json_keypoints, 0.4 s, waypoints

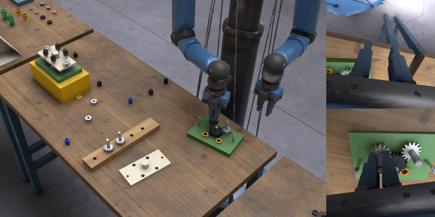R 321 -11 81, 0 1 -100, 8 100 1, 11. L 252 170 107, 0 0 -100, 43 90 0, 30. Base. Camera 1497 181 1215, -69 -24 -68, -32 95 0
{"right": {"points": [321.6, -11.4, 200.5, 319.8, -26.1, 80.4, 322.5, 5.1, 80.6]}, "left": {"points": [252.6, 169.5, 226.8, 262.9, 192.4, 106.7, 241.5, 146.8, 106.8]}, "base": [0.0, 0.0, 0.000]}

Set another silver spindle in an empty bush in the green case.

{"right": {"points": [321.4, -11.1, 193.9, 320.1, -20.3, 73.8, 321.8, 0.0, 74.0]}, "left": {"points": [252.6, 169.6, 226.7, 262.9, 192.4, 106.7, 241.5, 146.9, 106.8]}, "base": [0.1, 0.1, 0.000]}
